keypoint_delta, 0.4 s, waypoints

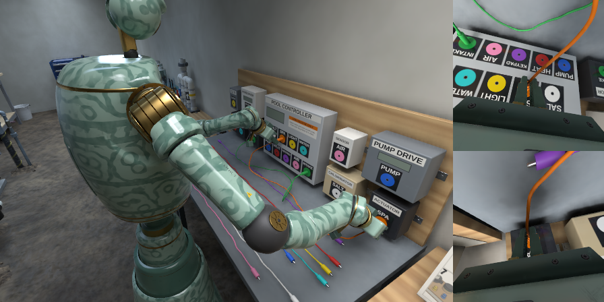R 426 595 539, 62 72 33, -46 0 89, 7. L 195 495 975, 61 72 33, -47 -1 88, 7. Base. Camera 655, -3 48 88, 100 6 0

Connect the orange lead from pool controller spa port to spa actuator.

R499499500503499493495499507 L499500499494499514508499487 B499500500
